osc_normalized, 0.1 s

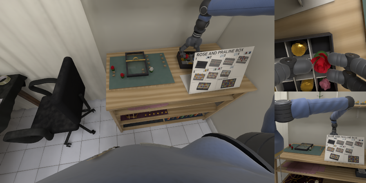R 830 -503 102, 0 0 -100, 30 95 0, 23, tips 0 -25 159, 15 21 160, -15 21 160. Base. Head -6 57. Camera 127 -14 717, 54 -5 -84, -10 -99 0

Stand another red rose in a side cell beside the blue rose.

[-0.032, -0.147, 0.001, -0.005, 0.000, 0.046, 0.89, 0.000, 0.000, 0.000, 0.000, 0.000, 0.000, 0.000, 0.000, 0.000, 0.000, 0.000, 0.000, 0.000, 0.000]
